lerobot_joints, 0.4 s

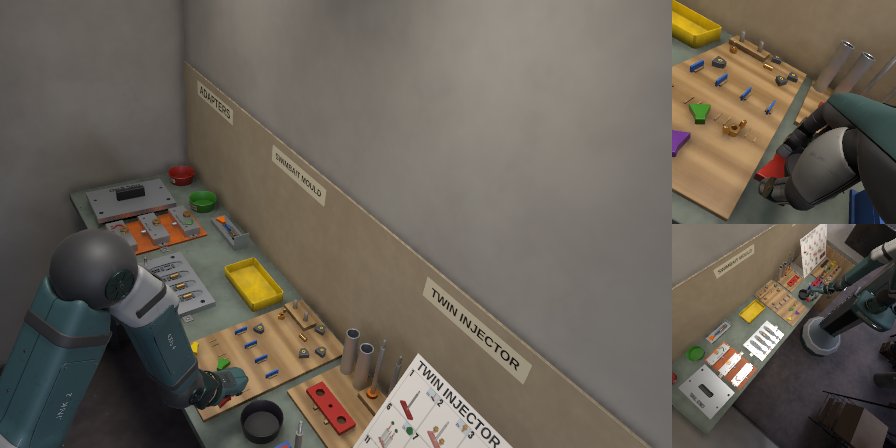R joints 69 27 140 -27 27, 246 -397 89, 30 -1 -95, 0 -100 1, 15, tips 15 28 125, 15 69 125, 6 45 63. Torso joints 628. Base. Camera -430 -78 1069, 63 -53 -57, -57 -81 12
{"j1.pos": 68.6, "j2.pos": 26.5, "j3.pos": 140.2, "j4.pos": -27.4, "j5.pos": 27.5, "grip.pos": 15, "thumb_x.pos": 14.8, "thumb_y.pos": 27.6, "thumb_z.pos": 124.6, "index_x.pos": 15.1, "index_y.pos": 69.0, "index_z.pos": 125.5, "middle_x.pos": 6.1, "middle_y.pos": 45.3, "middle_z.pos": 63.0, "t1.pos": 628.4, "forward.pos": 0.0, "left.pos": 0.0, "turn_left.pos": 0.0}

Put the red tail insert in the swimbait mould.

{"j1.pos": 68.4, "j2.pos": 26.6, "j3.pos": 140.0, "j4.pos": -27.1, "j5.pos": 27.3, "grip.pos": 0, "thumb_x.pos": 16.1, "thumb_y.pos": 37.2, "thumb_z.pos": 122.6, "index_x.pos": 16.2, "index_y.pos": 59.4, "index_z.pos": 123.4, "middle_x.pos": 6.2, "middle_y.pos": 45.4, "middle_z.pos": 63.0, "t1.pos": 628.4, "forward.pos": 4.9, "left.pos": 0.0, "turn_left.pos": 0.0}
